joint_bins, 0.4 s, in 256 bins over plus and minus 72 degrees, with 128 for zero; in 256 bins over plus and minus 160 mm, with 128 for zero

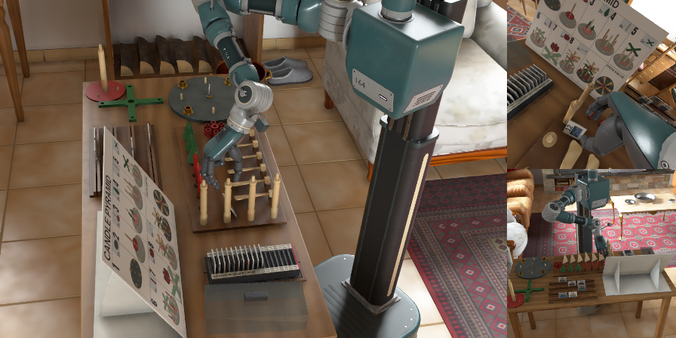R joints 92 57 -125 135 31 -67 117, 410 -136 106, -6 21 -98, 95 -28 -12, 37, tips 15 21 124, 24 73 126, 6 73 125, -10 40 66, -21 39 60. Torso joints 707. Base. Camera 1134 878 1155, -48 -61 -63, -81 59 5

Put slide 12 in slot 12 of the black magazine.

126 127 128 127 126 128 129 97 128 128 128 128 128 128 128 128 128 128 128 128 128 128 128 128 128 128 128
